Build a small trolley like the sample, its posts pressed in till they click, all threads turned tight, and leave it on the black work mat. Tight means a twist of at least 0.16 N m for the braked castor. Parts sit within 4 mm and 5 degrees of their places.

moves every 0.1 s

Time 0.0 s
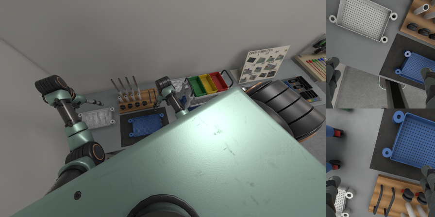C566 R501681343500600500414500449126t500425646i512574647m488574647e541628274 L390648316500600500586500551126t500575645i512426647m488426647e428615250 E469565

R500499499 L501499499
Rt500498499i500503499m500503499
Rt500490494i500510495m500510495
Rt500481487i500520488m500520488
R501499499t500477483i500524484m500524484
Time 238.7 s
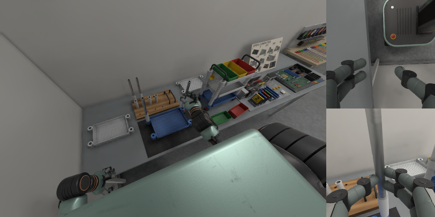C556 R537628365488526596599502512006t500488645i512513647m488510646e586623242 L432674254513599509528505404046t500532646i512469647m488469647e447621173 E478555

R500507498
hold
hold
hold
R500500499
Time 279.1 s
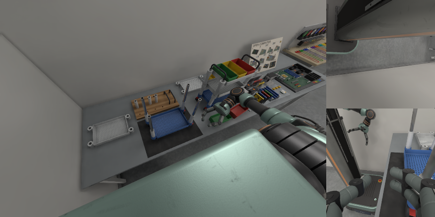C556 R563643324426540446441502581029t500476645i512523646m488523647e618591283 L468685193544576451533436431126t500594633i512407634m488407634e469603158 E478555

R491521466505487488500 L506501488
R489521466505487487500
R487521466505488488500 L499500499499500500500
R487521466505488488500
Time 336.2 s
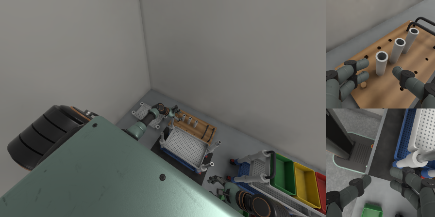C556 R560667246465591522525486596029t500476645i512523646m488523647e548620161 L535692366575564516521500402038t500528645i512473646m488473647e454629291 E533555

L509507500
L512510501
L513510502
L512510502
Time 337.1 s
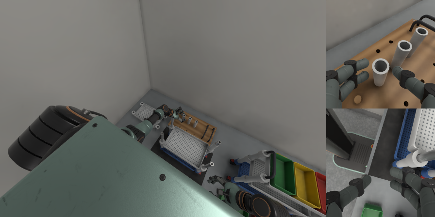C556 R560667246465591522525486596029t500476645i512523646m488523647e548620161 L543699367575564516521500402038t500528645i512473646m488473647e463627295 E533555

Lt500490500i500510500m500511500
Lt500489500i500512500m500511500
Lt500499500i500501500m500502500
Lt500493498i500506498m500507498
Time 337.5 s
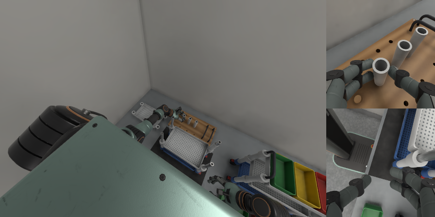C556 R560667246465591522525486596029t500476645i512523646m488523647e548620161 L542699367575564516521500402023t500521645i512481646m488481647e463627295 E533555

Lt500486494i500510496m500512495
Lt500478491i500517494m500518493
Lt500481492
hold
Lt500487495i500510497m500513496
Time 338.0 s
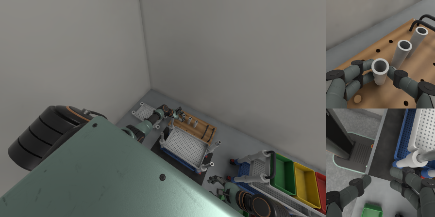C556 R560667246465591522525486596029t500476645i512523646m488523647e548620161 L542699367575564516521500402016t500517644i512484645m488484646e463627295 E533555

Lt500489496i500509498m500511497
Li500509497
Lm500511496
hold
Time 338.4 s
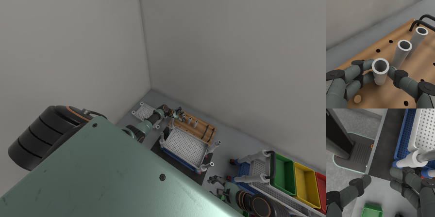C556 R560667246465591522525486596029t500476645i512523646m488523647e548620161 L542699367575564516521500402017t500517644i512484646m488484646e463627295 E533555

L499491500
L499480500500501500500
L495467499501504500500
L491457498501508499500
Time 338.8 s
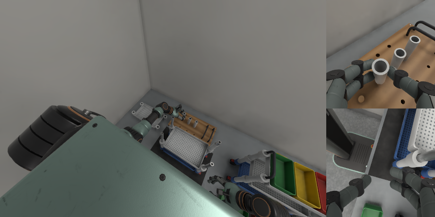C556 R560667246464591522525486596029t500476645i512523646m488523647e548620161 L541689367575564514518501402017t500517644i512484646m488484646e460628293 E533555

L489450496501512498500t500487495m500512496
L491448492500514497500t500485494i500511496m500513495
L493447487499514497500t500483492i500513495m500515494
L494446483499514497500t500482492
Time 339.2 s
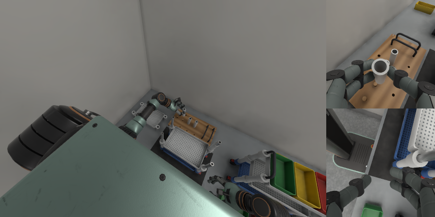C556 R560667246465591522525486596029t500476645i512523646m488523647e549620161 L538671364578562502502501400016t500517644i512484646m488484646e453628294 E533555

L495447480500514497500t500481492i500514495m500516494
L495449479500513497500
L494449477500513498500
L493450474500513498500
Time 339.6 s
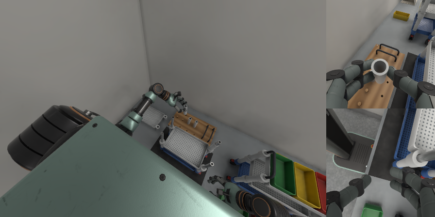C556 R560667246465591522525486596029t500476645i512523646m488523647e548620161 L536647354579560485481501402016t500517644i512484646m488484646e447627297 E533555

L491453471500513499500
L489455469500513500500
L486457466501514501500
L484460466501514502500
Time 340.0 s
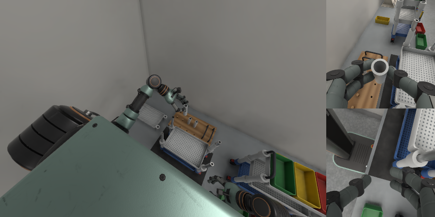C556 R560667246465591522525486596029t500476645i512523646m488523647e548620161 L531630341575560472463502407016t500517644i512484646m488484646e443625299 E533555

L481465467502513503500
L477469470502513504500
L477479477502511504500
L479488486501509504500
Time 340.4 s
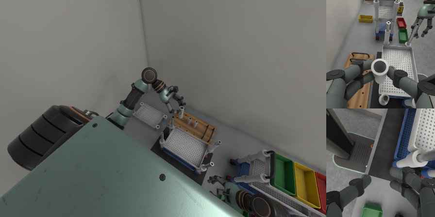C556 R560667247465591522525486596029t500476645i512523646m488523647e549620161 L522619330566565463449503414016t500517644i512484646m488484646e437623303 E533555

L486495493501506503500t500483493
L494497497500503501500t500488496i500510497m500512496
hold
L500499499i500510496
